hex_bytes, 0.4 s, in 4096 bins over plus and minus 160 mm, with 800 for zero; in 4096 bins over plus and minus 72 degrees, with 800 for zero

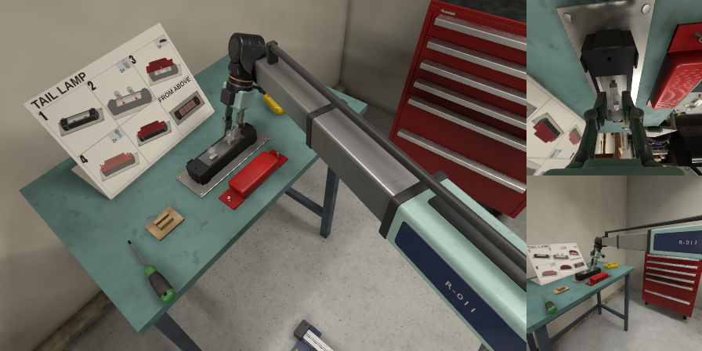R -135 660 688, -28 91 -30, 72 -1 -70, 23. Base. Camera 733, -5 78 62, 100 7 0

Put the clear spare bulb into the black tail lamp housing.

80480081E800800800DCD800800800
